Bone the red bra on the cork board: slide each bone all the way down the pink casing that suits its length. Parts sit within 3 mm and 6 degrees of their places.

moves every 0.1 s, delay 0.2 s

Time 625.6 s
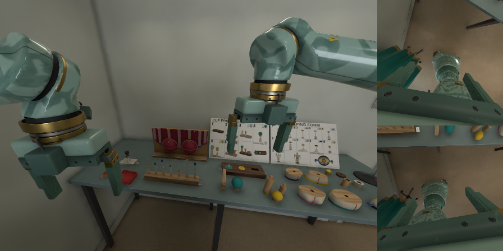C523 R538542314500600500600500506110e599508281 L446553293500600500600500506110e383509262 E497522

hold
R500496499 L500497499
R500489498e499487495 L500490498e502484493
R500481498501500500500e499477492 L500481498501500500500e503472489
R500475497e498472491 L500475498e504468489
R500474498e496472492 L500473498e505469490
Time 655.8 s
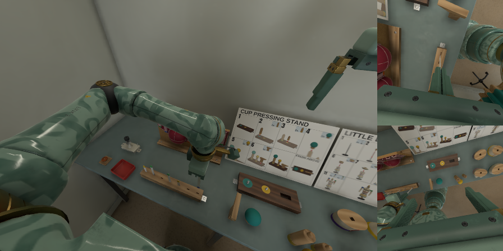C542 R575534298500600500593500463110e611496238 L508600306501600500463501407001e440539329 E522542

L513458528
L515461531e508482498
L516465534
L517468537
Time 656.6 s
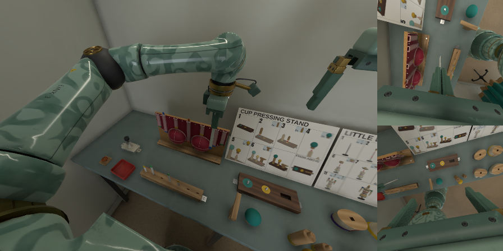C542 R575534298500600500593500463110e611496238 L521569335500600499462499407001e451522327 E522542

L518495541502499500500
L515501534
L510504524
L506505515
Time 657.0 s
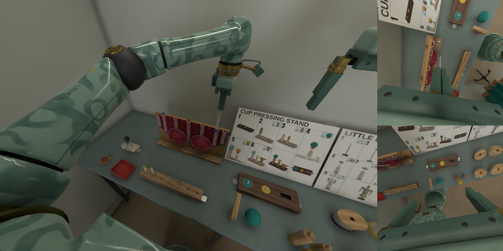C542 R575534298500600500593500463110e611496238 L528566353500600499463499407001e464523324 E522542

L503503508
hold
hold
hold
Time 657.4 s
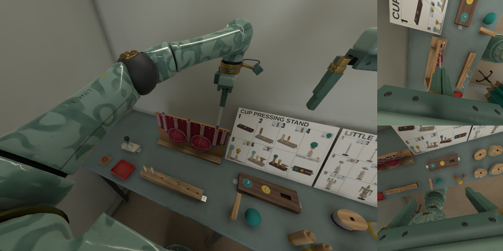C542 R575534298500600500593500463110e611496238 L530567357500600500463499407001e468524323 E522542

hold
L500502501
L500504502501500499500
L501505501
L500505500
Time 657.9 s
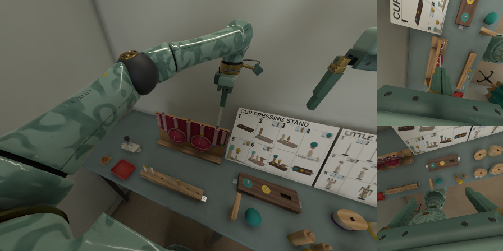C542 R575534298500600500593500463110e611496238 L530568357500600500463500407001e468525323 E522542

L500505500
L500505500
hold
hold
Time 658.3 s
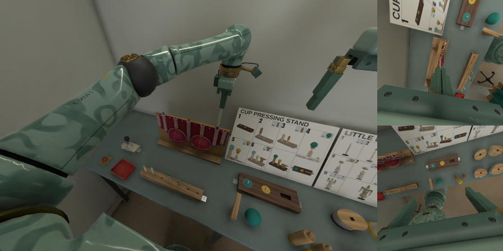C542 R575534298500600500593500463110e611496238 L530570358501600501463501407001e468526324 E522542

hold
L499510499
L500521500
L500531501
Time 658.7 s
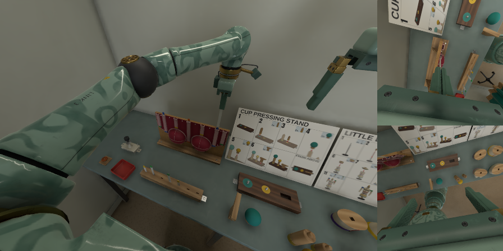C542 R575534298500600500593500463110e611496238 L530571358501600501463501407001e467527324 E522542

L500537500
L500541500500501500500
L500539500
L500531500
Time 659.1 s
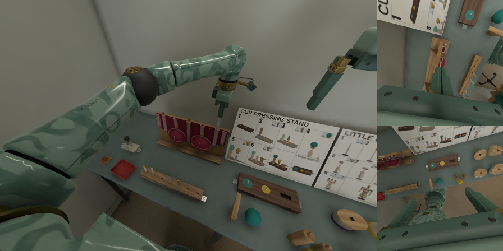C542 R575534298500600500593500463110e611496238 L530586358500600501463501407001e466537325 E522542

L500521500
L500513500
L500508500
hold
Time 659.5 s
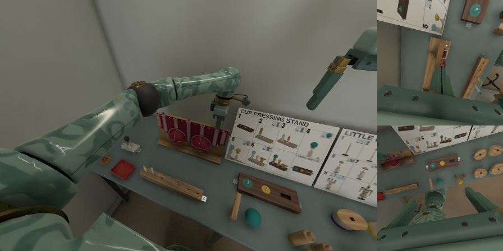C542 R575534298500600500593500463110e611496238 L530599358500600500462500407001e467543325 E522542

L500502500
hold
hold
L500501500500500500521
L500500500
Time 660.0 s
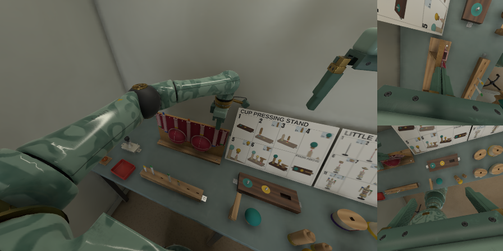C542 R575534298500600500593500463110e611496238 L530600358500600500462500407002e467543325 E522542

L500496500
L499490499
L496483496
L491478493
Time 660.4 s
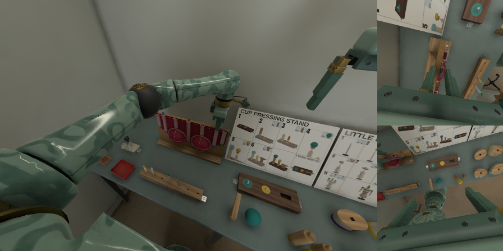C542 R575534298500600500593500463110e611496238 L530598358500600500462500407022e466542325 E522542

L480482486
L469489477
L462497472
L459504470
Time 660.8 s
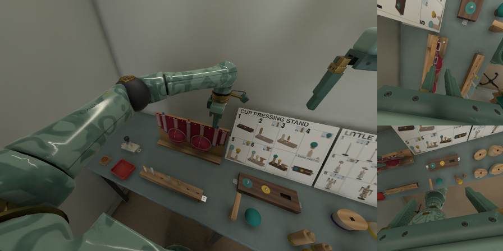C542 R575534298500600500593500463110e611496238 L522591352501600502462502407022e454538328 E522542

L458510469
L459513470498500501500
L460516471
L461519471
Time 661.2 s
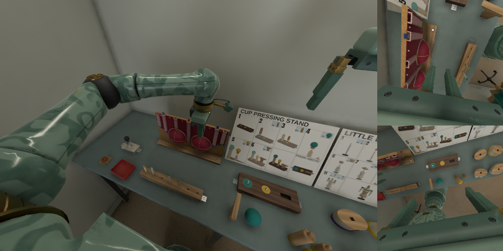C542 R575534298500600500593500463110e611496238 L505594339501600502462502407022e434539329 E522542

L462522471
L463525472
L465528474
L467531476
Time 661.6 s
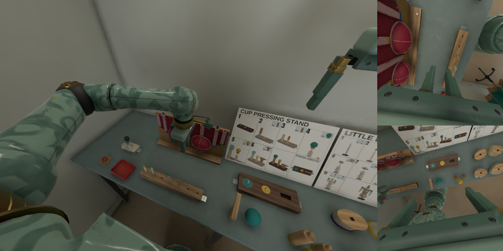C542 R575534298500600500593500463110e611496238 L488603327501600502462502407022e417544325 E522542

L471536479499500500500
L477539482
L486538488
L494535495
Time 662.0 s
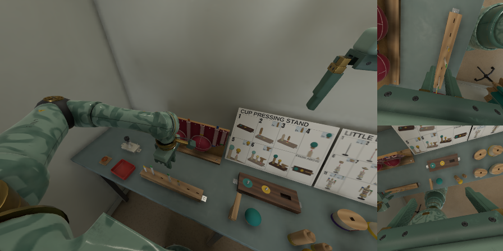C542 R575534298500600500593500463110e611496238 L476619318500600501463501407022e405552319 E522542

L498526499
L500516499
L500508499
hold
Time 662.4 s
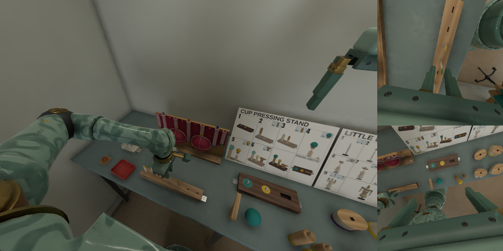C542 R575534298500600500593500463110e611496238 L474631316500600500462500407022e405559317 E522542

hold
L500499500
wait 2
L500499500500500500478
hold
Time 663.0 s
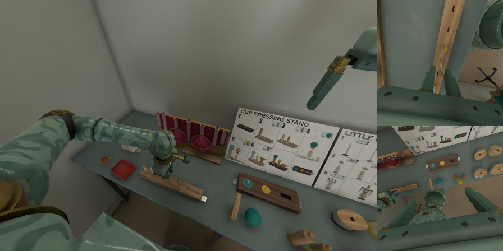C542 R575534298500600500593500463110e611496238 L474631316500600501463501407022e405559317 E522542

hold
L500500500
L500495500
L499485499
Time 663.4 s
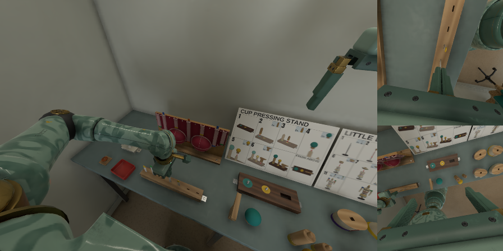C542 R575534298500600500593500463110e611496238 L474631316500600500463500407001e405559317 E522542

L500474499
L500465499
L505458501
L512454504
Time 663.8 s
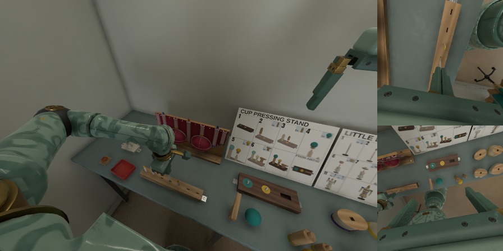C542 R575534298500600500593500463110e611496238 L474621316500600501462501407001e404553317 E522542

L521454507
L529457509
L534461511
L536464513
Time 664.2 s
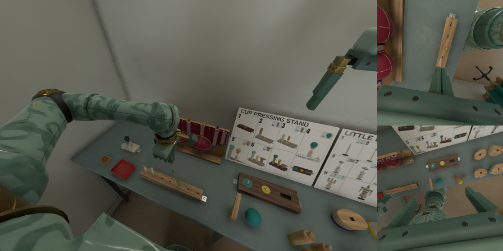C542 R575534298500600500593500463110e611496238 L483601319501600501462501407001e411543323 E522542

L538467515
L541470516
L542473518
L542475519501500500500
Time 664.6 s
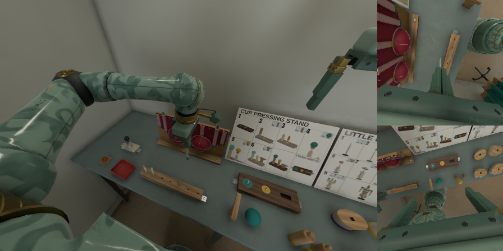C542 R575534298500600500593500463110e611496238 L500587326500600500462500407001e429533328 E522542

L543478521
L543481523
L543484526
L542487530
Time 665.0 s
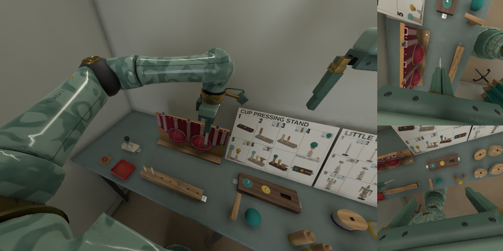C542 R575534298500600500593500463110e611496238 L519577335500600500462500407001e448527328 E522542

L538493531
L531499529
L520502524
L511504518
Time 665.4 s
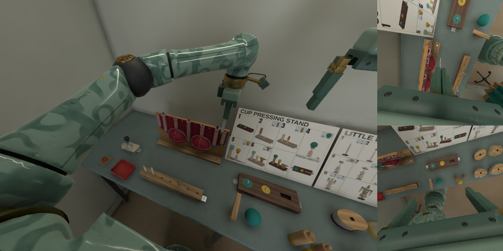C542 R575534298500600500593500463110e611496238 L535574348500600499462499407001e469527323 E522542

L505504512
hold
hold
hold
